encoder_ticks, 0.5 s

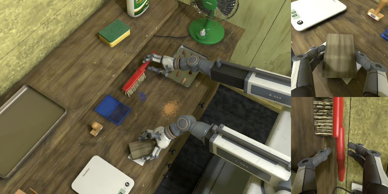R joints 1 74 143 75 -18 -80, 809 -113 62, 89 28 -34, 34 8 94, 41, tips 0 -30 145, 12 28 147, -12 28 147. L joints -5 74 10 -48 -53 166, 583 268 24, 49 55 -68, 75 -66 0, 69, tips 0 44 146, 12 -42 147, -12 -42 147. Torso joints 596. Camera 349 617 1171, 28 -43 -86, -83 -55 1
2064,2886,143,2907,1838,1139,41,0,-30,145,12,28,147,-12,28,147,1992,2895,10,1507,1449,3936,69,0,44,146,12,-42,147,-12,-42,147,596

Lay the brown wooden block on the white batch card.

2064,2886,143,2905,1838,1140,28,0,-23,145,12,21,147,-12,21,147,1991,2896,10,1508,1449,3938,72,0,47,146,12,-44,147,-12,-44,147,596
